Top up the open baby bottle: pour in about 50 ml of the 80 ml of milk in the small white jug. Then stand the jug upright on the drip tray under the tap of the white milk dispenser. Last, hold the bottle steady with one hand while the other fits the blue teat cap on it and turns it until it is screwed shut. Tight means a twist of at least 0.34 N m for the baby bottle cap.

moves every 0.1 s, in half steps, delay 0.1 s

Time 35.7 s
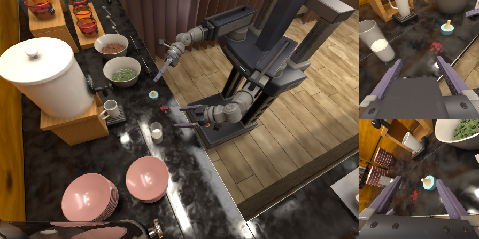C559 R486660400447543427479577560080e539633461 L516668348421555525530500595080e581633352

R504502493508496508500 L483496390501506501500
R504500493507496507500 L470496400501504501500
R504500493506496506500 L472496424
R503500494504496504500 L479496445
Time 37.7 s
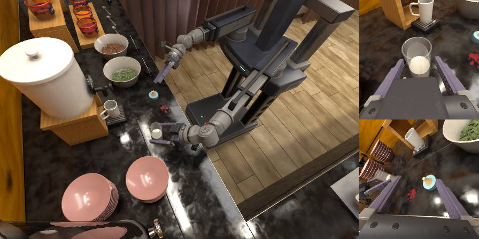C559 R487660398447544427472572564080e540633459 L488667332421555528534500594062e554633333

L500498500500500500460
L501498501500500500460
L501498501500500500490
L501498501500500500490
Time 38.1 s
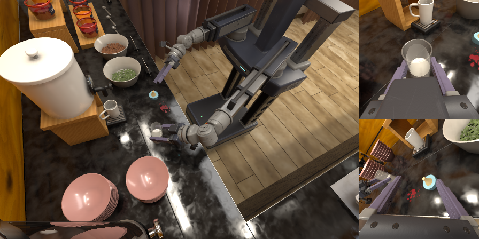C559 R487660398447544427472572564080e540633459 L488667332421554528534500594049e554633333

L500498500500500500490
hold
hold
hold
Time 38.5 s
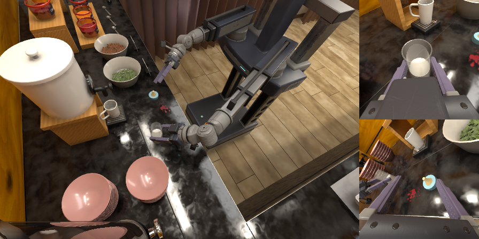C559 R487660398447544427472572564080e540633459 L488667332421554528534500594049e554633333

hold
hold
hold
hold
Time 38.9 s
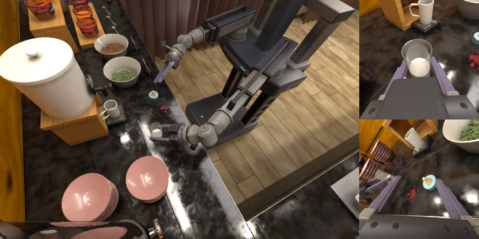C559 R487660398447544427472572564080e540633459 L488667332421554528534500594049e554633333

R501488501e500490500 L501488501e500490500
R501472501e500474500 L501472501e500474500
R501452501e501460501 L501452501e501460499
R500442503e501452501 L501440501e501452499
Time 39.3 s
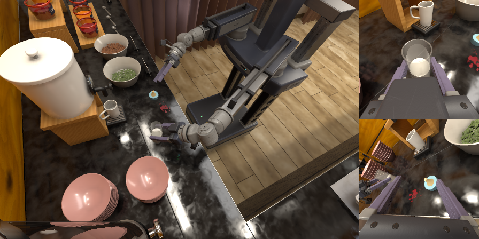C559 R488656398447544427472572564080e540629459 L488663332421554528534500594049e554629333

R499436501e503450503 L501436501e504450499
R499440501e501452501 L499440501e501452499
R500450500e500452497 L499450501e497452500
R501468501e500464497 L499466501e496464501
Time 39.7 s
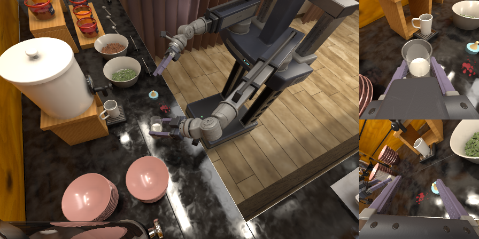C559 R487645398447543427471572563080e540618459 L488652332421554528534500594049e554618333

hold
hold
L501500501
hold
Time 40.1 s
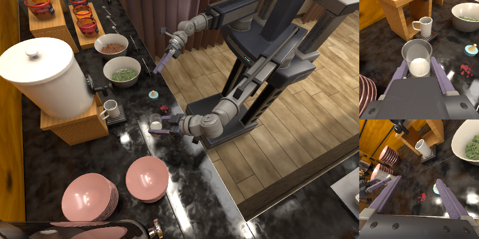C559 R487644398447544427472572564080e540616459 L488651332421554528534500594049e554616333

hold
R497516497511496500500
R494538492525492500500
R489560483541486501500
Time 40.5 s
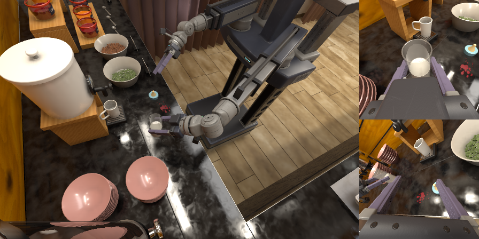C559 R487647397449549430470567568080e539616457 L488650332421554528534500594049e554616333

R487572482551480500500
R486578480555476496500
R487578482557476491500
R492572486551480486500
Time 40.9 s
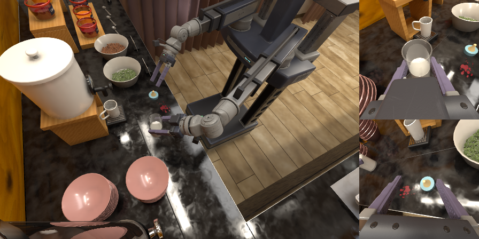C559 R484662393460573445460540582080e529616444 L488651332421555528534500594049e554616333

R494566492548484480500
R497556497542490475500
R500548500542496472500
R500540503541500470500
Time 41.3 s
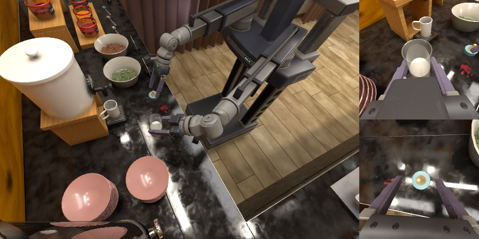C559 R483674392477592468458520588080e517616429 L488651332421555528534500594049e554616333

R501530501540500472500
R501520501535498473500
R501512501531498477460
R501504501524500482460
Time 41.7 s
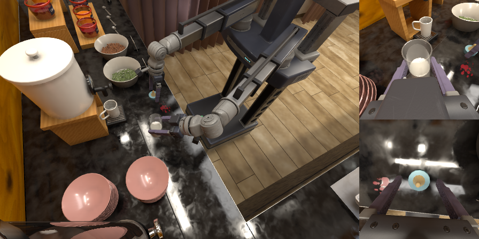C559 R483679392494600492459505591080e505616414 L488651332421555528534500594049e554616333

R501500501517500489460
R500498503510500493500
R500498503503500497460
R500498503500500500460
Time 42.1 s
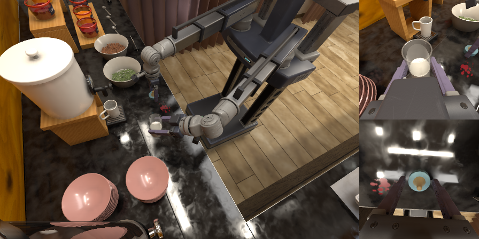C559 R483679392500600500460500592053e501616409 L488651332421554528534500594049e554616333

R501498501499500501460
R501498501500500500490
R501498501500500500490
R500498500500500500490
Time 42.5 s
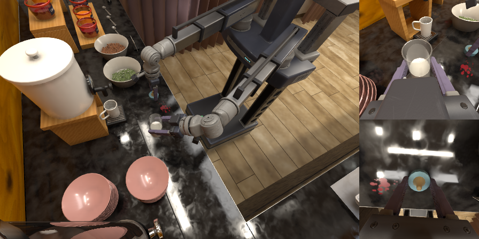C559 R484679392500600500460500592048e502616409 L488651332421554528534500594049e554616333

hold
hold
hold
hold
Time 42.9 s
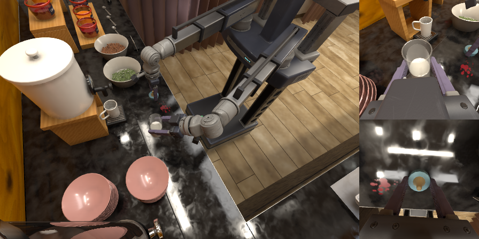C559 R483679392500600500460500592048e502616409 L488651332421554528534500594049e554616333

R500498503
R501498504
hold
hold
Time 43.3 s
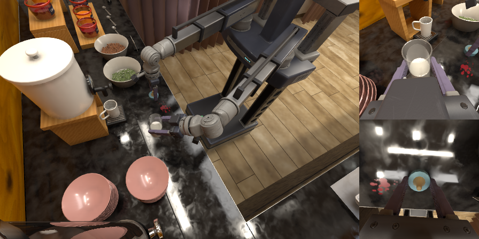C559 R484679392500600500460500592048e502616409 L488651332421554528534500594049e554616333

hold
L501496501
R501488501e500490500 L501486501e500490500
R501470501e500474500 L501470501e500474500
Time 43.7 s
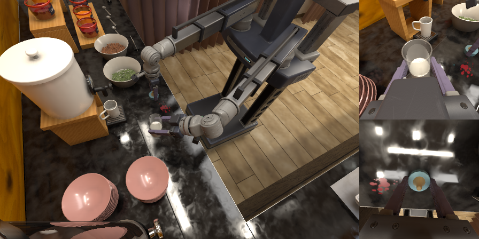C559 R484679392500600500460500592048e502616409 L488650332421554528534500594049e554616333

R501452501e500458500 L500452503e500458500
R501442501e499450501 L500442503e501450499
R500444503e499450501 L500444503e501450499
R499454501e499456501 L501454501e500456500
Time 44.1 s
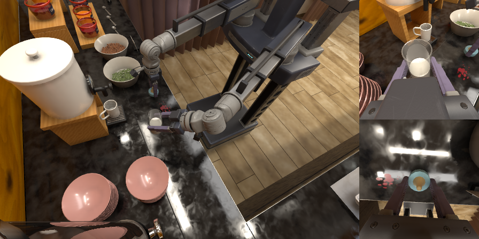C559 R484669392500600500460500592048e502607409 L488641332421554528534500594049e554607333

R499472501e499474501 L501472501e500474500
hold
R501498501
hold
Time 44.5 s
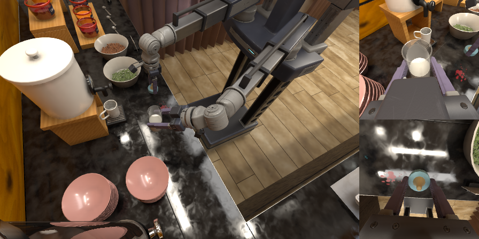C559 R483666392500600500460500592048e502603409 L488638332421554528534500594049e554603333

hold
R511498489494500492500 L511512506499502493500
R521496473489498483500 L521528510493506484500
R533492453482498473500 L533544516490510476500
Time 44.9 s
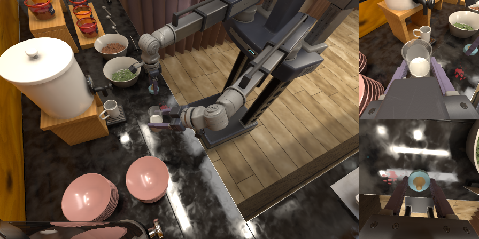C559 R485666389505600497459505591048e500603409 L490640333424559529535500594049e554603334

R540486443476498467500 L538552518487512470500
R545478435475498463500 L544558521484512465500
R548468432473498462500 L547558521483512463500
R551458429472498460500 L548554523482514462500
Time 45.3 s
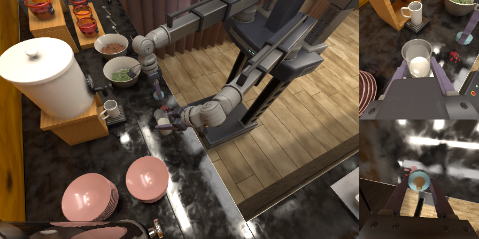C559 R494662377528594481462529588048e495603406 L498651336442576527543500590049e552603338

R549450431470498462500 L548548520482514462500
R544442431470498462500 L548542520480514463500
R535438431470496462500 L547536518480512466500
R513438431472496466500 L544530516480512469500
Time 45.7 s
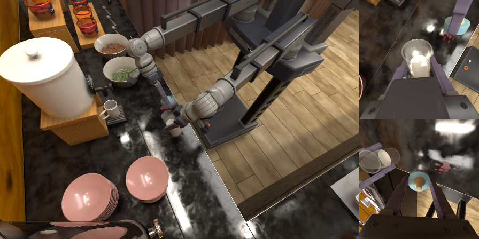C559 R502652363551578465471554579048e489603402 L507660340465591521551500586049e548603344

R496444431475496472500 L538522516483512472500
R497468441486496486500 L530512513487508479500
R514494452497498500500 L521506510490506484500
R524510467503498508500 L513502504
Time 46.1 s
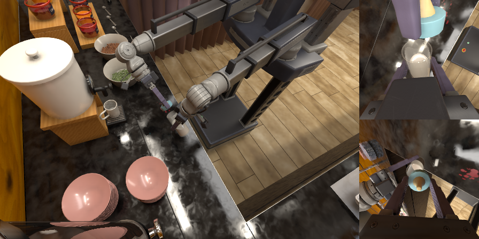C559 R503646350561568459476565572048e483603394 L513664342480597513556500583049e545603350

R524514482504500510500
L501498501
L501498501500500500500
hold
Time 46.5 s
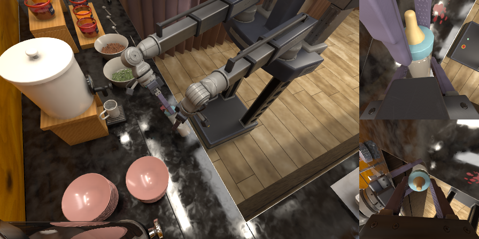C559 R506648348557571460473562573048e487603391 L514664342482598513557500582049e544603351

R501498501500500500500
R501498501
R503500500
R504502501501500501500 L500496503
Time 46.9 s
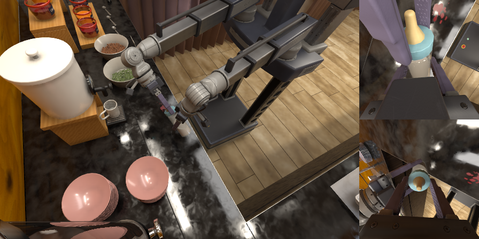C559 R506648348557572460473562574048e488603390 L514664342482598513557500582049e544603350

R507502499503500503500 L500496503501500501500
R507502499 L500496503501500504500
R506502497501500501500 L500496503
R504502499501500501500 L500496503
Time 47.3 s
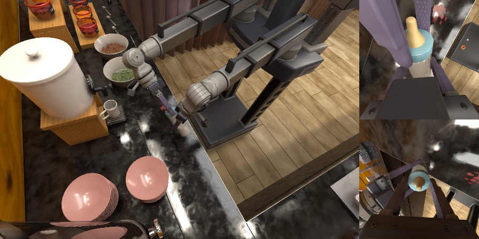C559 R507649347556573462472560575048e489603389 L514664342480597513557500582049e545603350

R504500499504508499500 L499496504501500501500
R503500500514520492500
R503500500530538482500
R503500500547560470500
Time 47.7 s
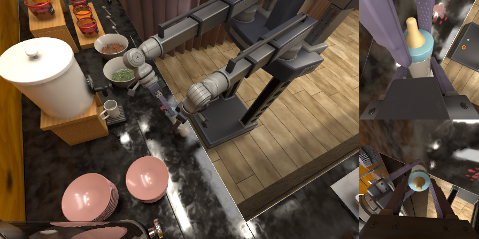C559 R507649347556573462485554583048e489603389 L514664342481597513557500582049e545603350

R504500499558576462500
R504500499564584459500
R504500499565586458500
R503502500566588456500
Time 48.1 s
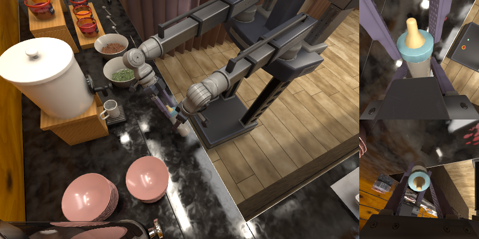C559 R507649347556573462543513589048e489603389 L514664342481597513557500582049e545603350

R503502500566588456500
R503502500568590455500
R504502501568588455500
R506502500568588455500
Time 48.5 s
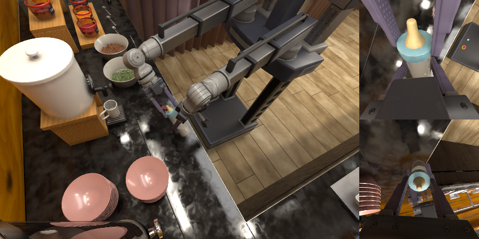C559 R507649347556573462581461544048e489603389 L514664342480597513557500582049e545603350

R506500500568588455500
R506500500568590455500 L497496503501498501500
R506500500568590455500
R506500500566588456500
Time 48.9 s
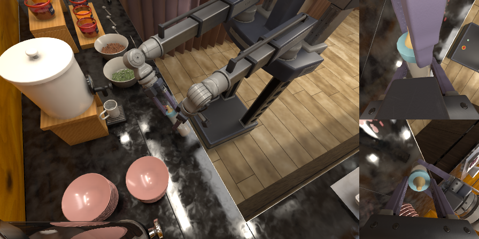C559 R507649347556573462569433472048e489603389 L514664342480597513557501582049e546603350

R506500500566588456500
R506500500568588455500
R506500500566588456500
R506500500568590455500
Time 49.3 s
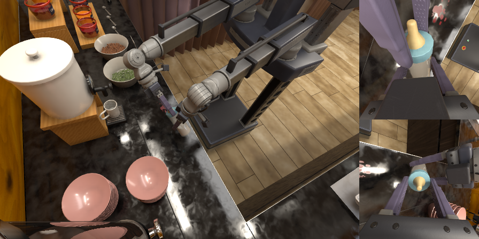C559 R507650347556574462515446417048e489603389 L514664342480597514557500582049e546603350

R506500500566590456500
R506500500566588456500
R507500499568590455500
R507500499568590455500 L497496503501500501500
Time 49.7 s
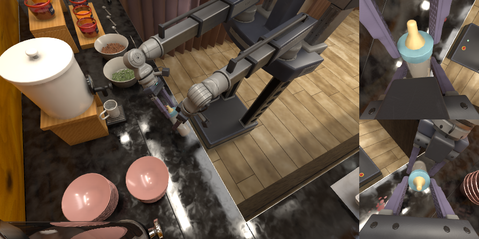C559 R507650347556574462451492413048e490603389 L514664342480597514557500582049e546603350

R507500499562586458500
R504500499558576462500
R504500499548564469500
R504500499540552475500
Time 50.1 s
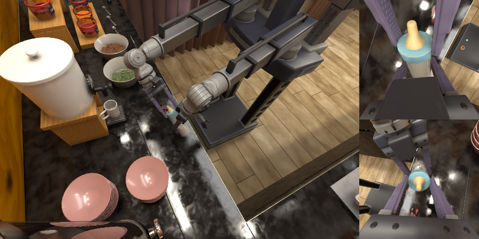C559 R507650347556574462420536452048e490603389 L514664342480597515558499581049e545603349

R504498499525536483500
R506498500514518492500 L501498504499496501490
R503500500506508497500 L500498503499498501490
L500498503499498501490
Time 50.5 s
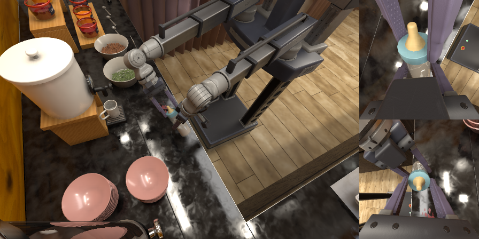C559 R507650347556574462417546467048e490603389 L514664342480597515558499582046e545603349

L499496501499498501490
hold
L500496503497496503500
hold
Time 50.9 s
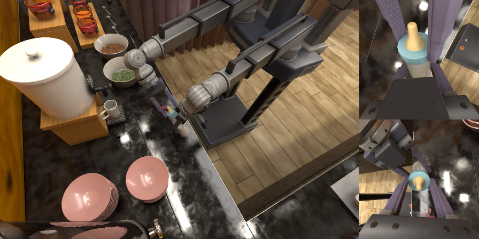C559 R507650347556574462417546468048e490603389 L514664342481597516558498581046e545603349

hold
hold
R503500500503504500522
hold
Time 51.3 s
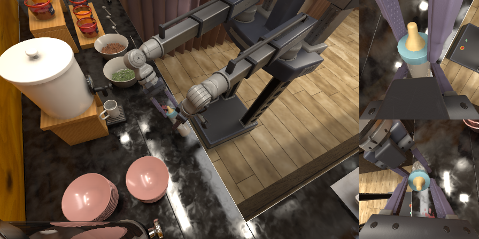C559 R507650347556574462417546468048e490603389 L514664342480597516558499581046e545603349

hold
hold
hold
hold
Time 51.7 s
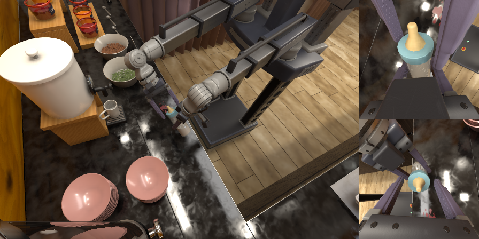C559 R508650346555574462417546470070e491603388 L514664342479597514557500582046e546603350

R496492504499500496500
R484478513493500490500
R472460523486500480500
R463438534479502470500
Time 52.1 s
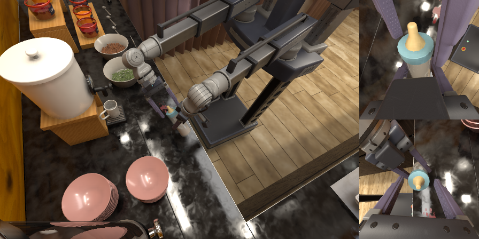C559 R505647348560569459420550468070e486603392 L514664342479597514557500582046e546603350

R463422537476500465500 L490496499501496501500
R472418540475500463500 L466492489504488507500
R482424535479500467510 L435484475510480516500
R490440527483500475500 L408478462513470524500
